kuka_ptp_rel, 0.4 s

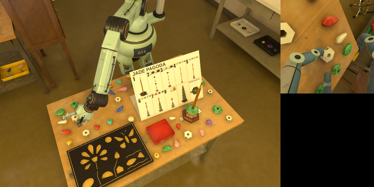R joints 42 66 59 -43 50 147, 373 -577 61, -32 -52 -79, -86 -20 48, 85, tips 0 -16 148, 65 38 147, -51 30 146. Torso joints 270. Base. Camera 1043 -511 1029, -55 26 -79, 45 89 -2

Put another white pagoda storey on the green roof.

PTP_REL {A1 1.14, A2 0.69, A3 0.68, A4 -0.99, A5 -1.94, A6 0.02}
GRIP(81.7)
